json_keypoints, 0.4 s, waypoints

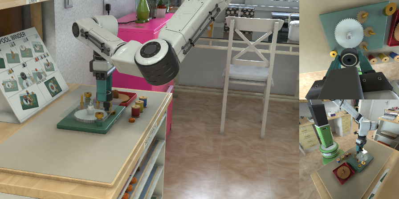R 696 11 119, -1 0 -100, 2 -100 0, 55. Base. Camera 281 1294 554, 19 -93 -32, -98 -21 3
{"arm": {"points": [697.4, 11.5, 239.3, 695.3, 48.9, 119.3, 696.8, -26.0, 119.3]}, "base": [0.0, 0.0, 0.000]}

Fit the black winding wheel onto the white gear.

{"arm": {"points": [746.9, 2.5, 233.2, 745.5, 34.5, 113.0, 747.7, -30.4, 113.3]}, "base": [-0.1, 0.0, 0.000]}
